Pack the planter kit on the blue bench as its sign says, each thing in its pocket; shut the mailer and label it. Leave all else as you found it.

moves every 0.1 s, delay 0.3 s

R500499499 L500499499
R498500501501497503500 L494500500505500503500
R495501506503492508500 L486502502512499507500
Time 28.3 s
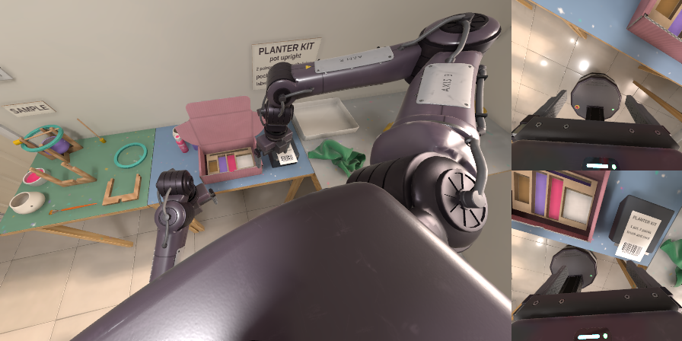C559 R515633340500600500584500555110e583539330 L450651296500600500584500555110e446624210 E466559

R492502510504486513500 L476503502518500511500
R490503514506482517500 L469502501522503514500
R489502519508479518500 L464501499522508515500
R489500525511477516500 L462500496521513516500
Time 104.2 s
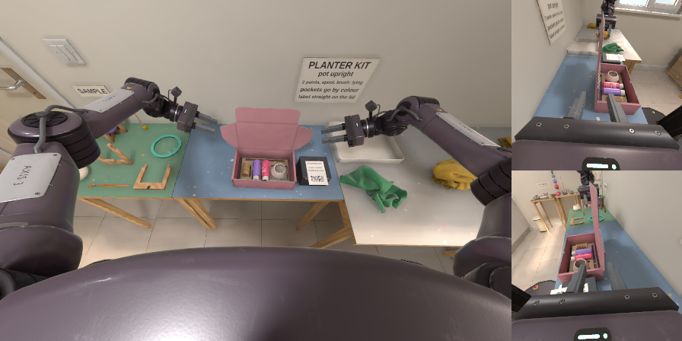C558 R563623364410542512513500599039e614566279 L460622375590542495494500400040e409561301 E500558

R495500502500499500500
R496501499
hold
hold
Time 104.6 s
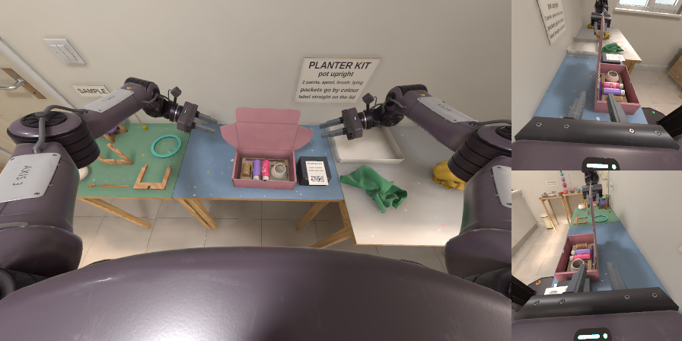C558 R563622369410542506507500600039e605560291 L461622375590542495494500400040e409561301 E500558

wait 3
R498499497 L501499497
R497499497 L501499496
hold
hold
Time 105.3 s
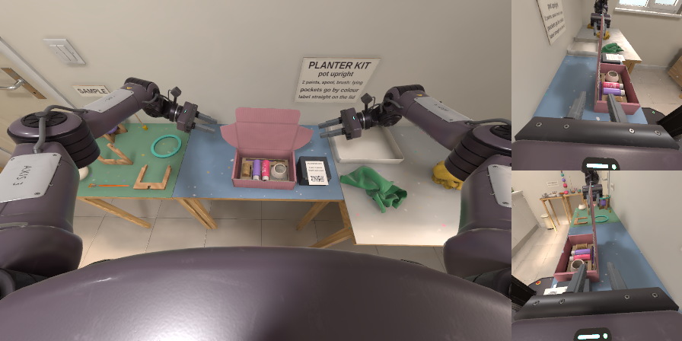C558 R562622369409542506506500600039e604561292 L460622375590542495494500400040e409561301 E500558

R499499497
hold
R495500498 L504500498
R488503498 L510503498
R481507498500500500493 L517507497500500500493
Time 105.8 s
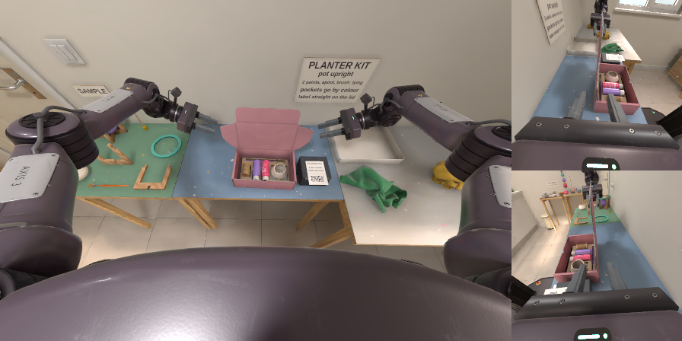C558 R562622369409542506506500600039e604561291 L461622375590542495494500400040e408561301 E500558

R477509498 L521510497
R477509498 L522510497
R481507499500501499500 L518507497500501500500
R486505498 L512505497
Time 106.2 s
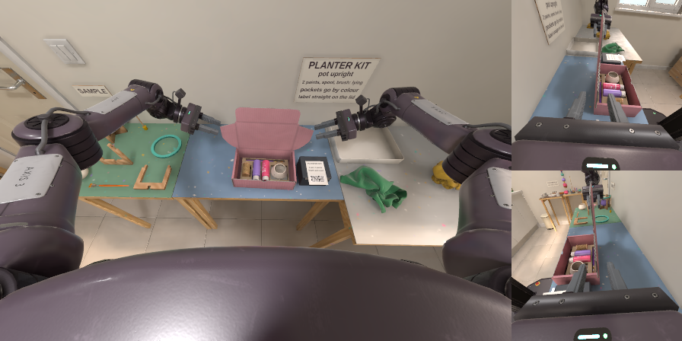C558 R557624369409542506506500600039e604563291 L465624375590542495494500400040e409562301 E500558

R491503498500500500493 L508503497500500500493
R495501498 L504501497
R497499498500500500493 L501499498500500500493
hold
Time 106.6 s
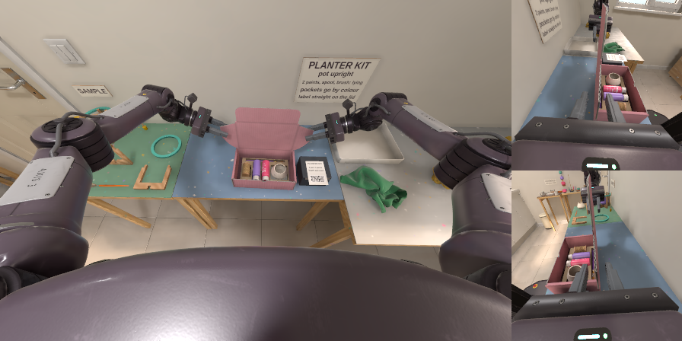C558 R549628369410543506507500600032e603567290 L473628374590542493493500400033e413565302 E500558

hold
R500499498500500500493 L500499497500500500493
hold
R499499498500500500496 L500499498500500500496
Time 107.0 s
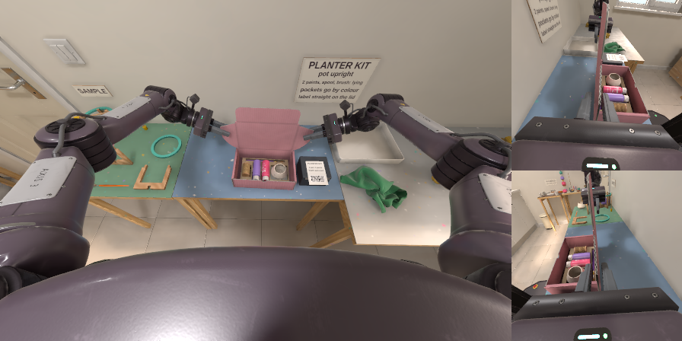C558 R548628369410542506507500600018e603568290 L474628374590542493493500400018e413566302 E500558

hold
R499499498500500500497 L500499498500499500497
hold
hold
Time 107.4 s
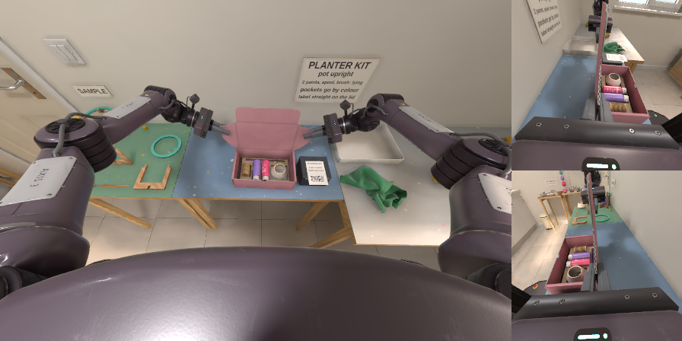C558 R548628369410542506507500600005e603568291 L474628374590542493493500400006e413566302 E500558

hold
hold
R498499498500500500504 L500499497501500500504
hold
hold
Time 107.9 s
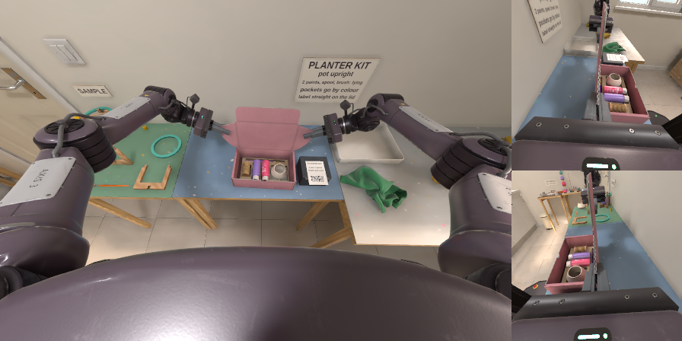C558 R548628369410542506507500600002e603568291 L474628374590542494493499400002e413566302 E500558

hold
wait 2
R497500495500506500500 L501500496500494499500
R497500493500513500500 L502501493500487499500
R496501491500519500500 L503501491500481499500
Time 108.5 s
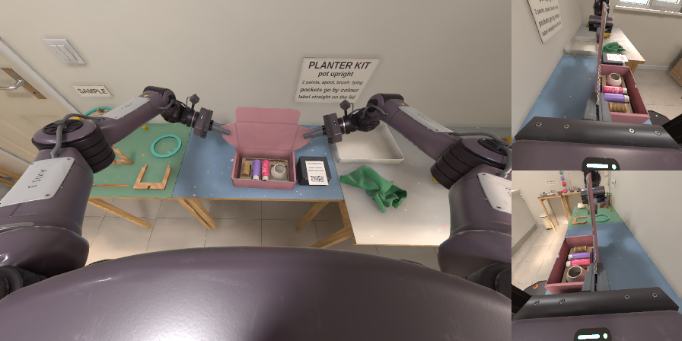C558 R548628369410542506506500600002e603568291 L474628374590542494494500400002e412566302 E500558

R496501492500523500500 L503500491500477499500
R495501493499526501500 L503500492500474499500
R495500494499527501500 L504500493499473499500
R494500494499528501500 L505500493499473499500
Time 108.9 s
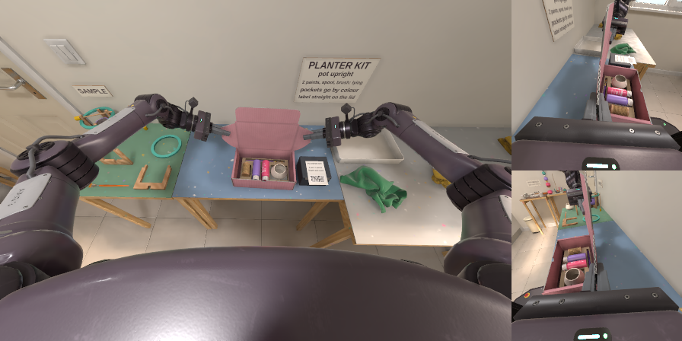C558 R548628368412543522524500597002e612576277 L474628373590543510511501401002e399574291 E500558

R494500494500528501500 L506500494500473499500e489512470
R493500494500527500500 L506500494500473499500e494510478
R492500495499526501500 L507500494500474499500
R492500495500526501500 L507500494501474499500
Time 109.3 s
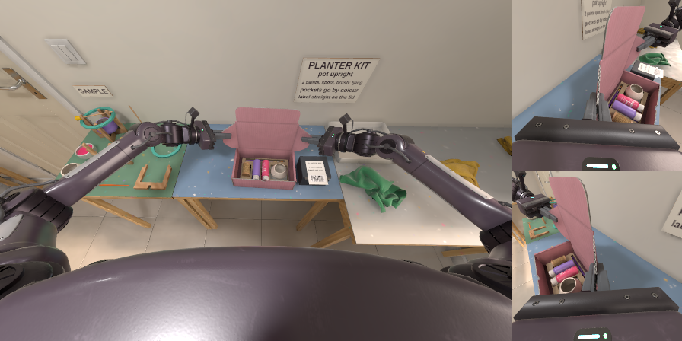C558 R547628366428543555561500579002e621581257 L474628371578543545550501413002e387585272 E500558

R492500495501526500500e488522497 L508500493501474499500
R491500495502526500500e481530501 L508500493502474499500
R491501495502526501500 L508500493502474499500
R491502492505523502500e464544500 L507502491505477498500
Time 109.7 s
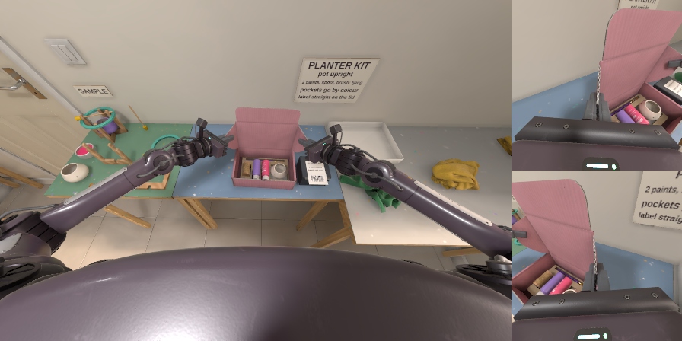C558 R545628364453542578586500552002e621585249 L476628369557542571578501437002e386591263 E500558

R492505488508519502500e456546494 L507505487508481497500e539534495
R493510483511515502500e454542486 L505510482511485496500e541536484
R494518476516510502500e465530478 L502518475515490496500e531528477
R496524473517504501500 L500524473517496497500
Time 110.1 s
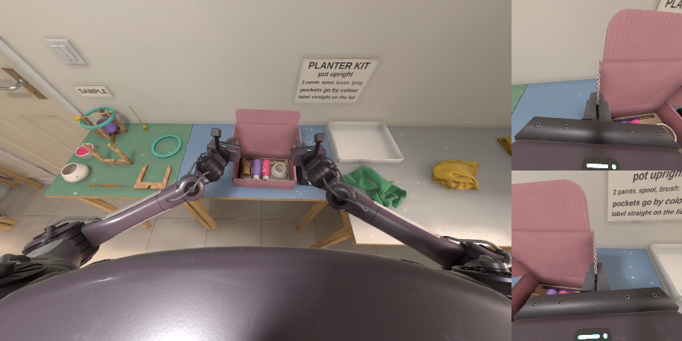C558 R541629361493538592600499509002e609601249 L479629366520538590598502478002e397603262 E500558

R497527476515501500500 L499527476515499498500
R498526483512500500504 L500526483511500499500
R499522489507500500500 L500522489507500499500
R499516494502500500500 L500517494503500499504
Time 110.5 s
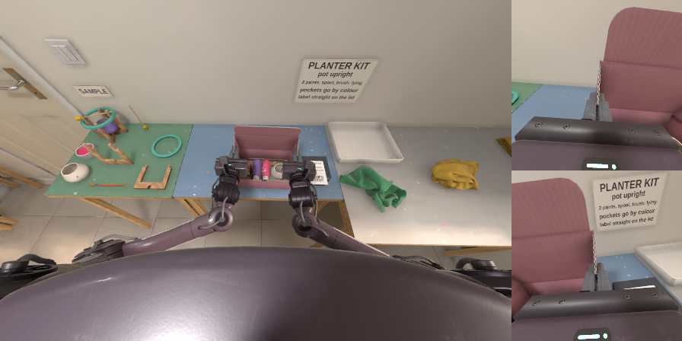C558 R539634353508512599600501492003e594614242 L480634357506512599600499494003e411615255 E500558

R499510497499500500500
L501508499
R499505500
hold
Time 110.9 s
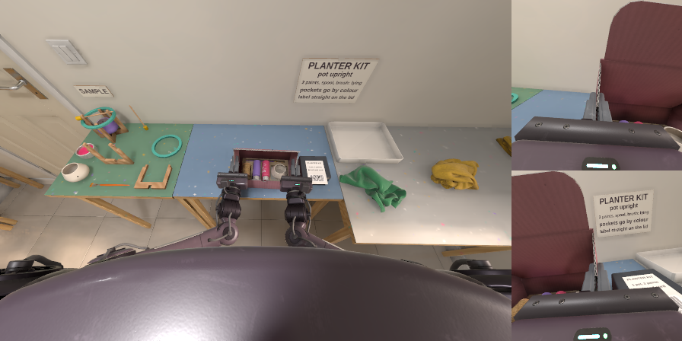C558 R539640349508495600600502492003e589617240 L480640353505494600600499495003e416618252 E500558

L500505500
hold
hold
R499502500497500500490
R499500500497500500516
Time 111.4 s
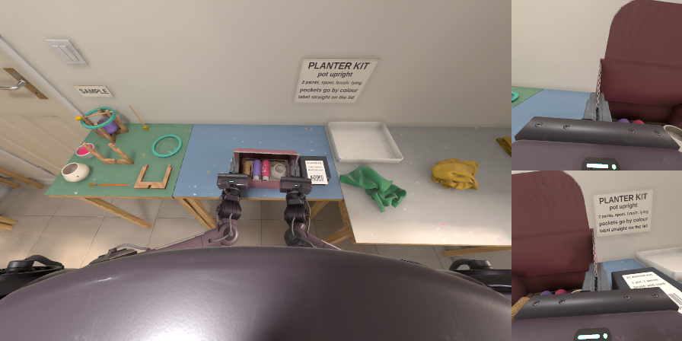C558 R539641348508494600600502492003e588617240 L480641353505494600600499495002e416618251 E500558

hold
hold
hold
hold
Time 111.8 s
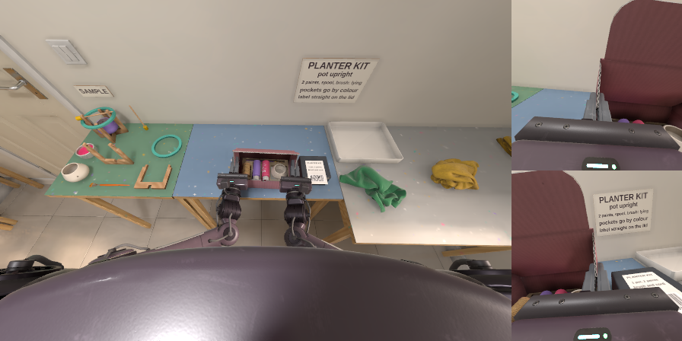C558 R539641348508495600600502492002e588617239 L480641352505495600600498495002e416618251 E500558

R500499499
hold
hold
hold
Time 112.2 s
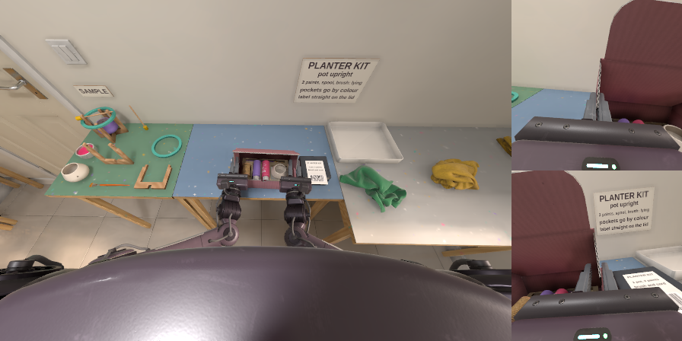C558 R539641348508497600600502492019e589617239 L480641352505494600600499495002e416618251 E500558

hold
R500500500
R501500501
R501500502
R501500501
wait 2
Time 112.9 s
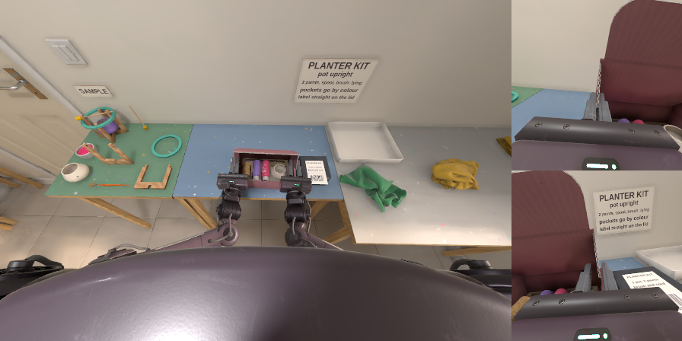C558 R539641348508497600600502492019e589617239 L480641352505494600600499495002e416618251 E500558

R499498491
R499495483501499500500
R499490476501497498500
R500483474502494496500
R502470477505487492500e541472498
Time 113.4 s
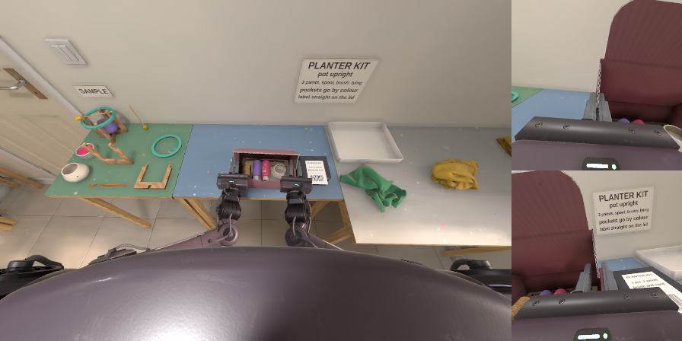C558 R539641347508497600600502492019e589617238 L480641352505494600600499495002e416618251 E500558

R503459483507479488503
R501456487507475487500
R496458490506472488511
R488458495503470489500
